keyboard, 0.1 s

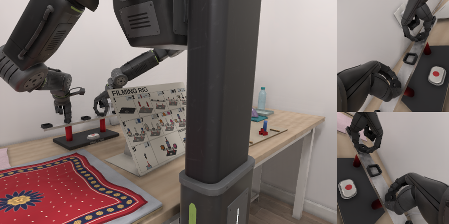R -323 247 1062, 0 100 0, -96 0 28, 19, tips 12 23 104, 20 54 105, 7 56 105, -9 33 51, -18 33 46. L -432 246 934, 0 100 0, 40 0 -92, 19, tips 15 -24 104, 21 -55 105, 5 -56 105, -8 -33 51, -18 -33 46. Base. Camera 356, 0 22 98, 100 -1 0

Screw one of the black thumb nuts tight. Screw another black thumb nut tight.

R> w1 e2 x14 thumb -1 -2 2 index 1 1 1 middle -1 1 1 ring 0 0 -1 L> e2 x15 thumb 0 0 1 middle 0 -1 1
